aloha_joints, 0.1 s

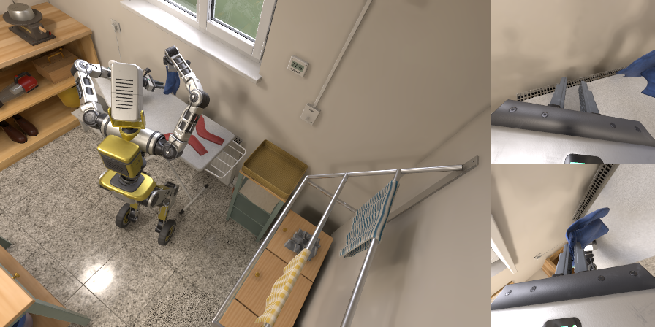R joints 141 14 -108 74 -56 68 116, 504 23 1215, 50 34 -80, -68 -42 -60, 6. L joints -58 136 38 100 -50 -3 -25, 597 156 958, 70 -56 -45, -66 -74 -10, 24. Torso joints 330. Base. Camera -681 -676 2195, 60 6 -80, 33 -93 18
[-1.006, 2.372, 0.664, 1.746, -0.877, -0.054, -0.443, 0.22, 2.466, 0.239, -1.877, 1.287, -0.984, 1.181, 2.029, 0.06, 0.330, 0.000, 0.000, 0.000]

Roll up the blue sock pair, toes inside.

[-1.006, 2.372, 0.663, 1.746, -0.877, -0.054, -0.443, 0.22, 2.474, 0.254, -1.851, 1.243, -1.005, 1.170, 1.952, 0.00, 0.330, 0.000, 0.000, 0.000]
